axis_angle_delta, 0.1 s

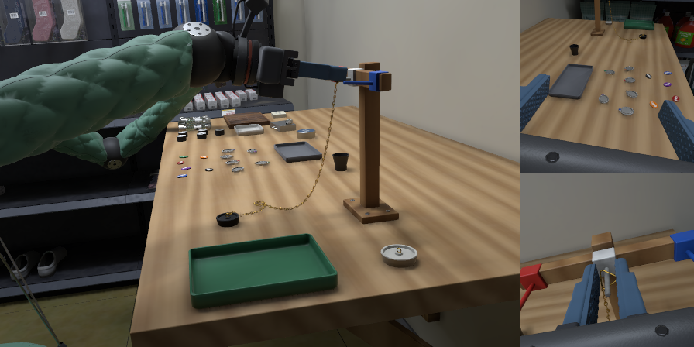R 783 -650 229, 96 -19 -19, -20 -98 0, 17. L 814 63 179, -3 -98 -21, -97 8 -21, 110. Camera 438 -1268 281, 32 91 -27, 94 -35 -7

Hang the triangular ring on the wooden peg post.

right position: 0.0 0.0 0.1; rotation: -0.38 -0.86 -0.36 0.3; gripper: 1.6
left position: 0.0 0.0 0.0; rotation: -0.73 -0.64 0.22 0.1
